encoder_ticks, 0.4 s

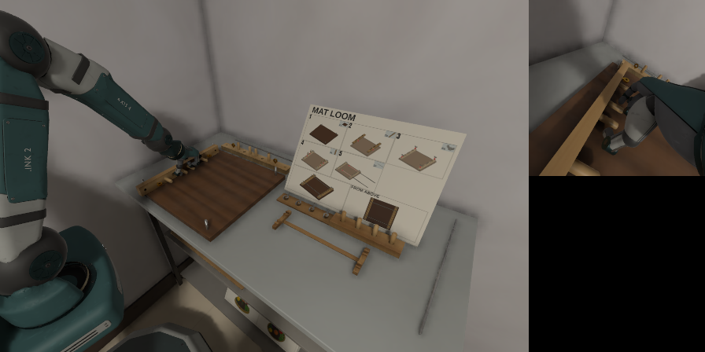R joints -30 20 124 -3 25, 495 285 36, -5 26 -96, 98 18 0, 37, tips 15 11 113, 15 83 114, 6 43 74. Torso joints 486. Base. Camera 194 -486 526, 55 61 -57, 73 -69 -4
1705,2271,3460,2010,2333,37,15,11,113,15,83,114,6,43,74,486,0,0,2048

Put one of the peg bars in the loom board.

1706,2283,3462,1996,2332,36,15,13,111,15,80,111,6,43,75,486,0,0,2048
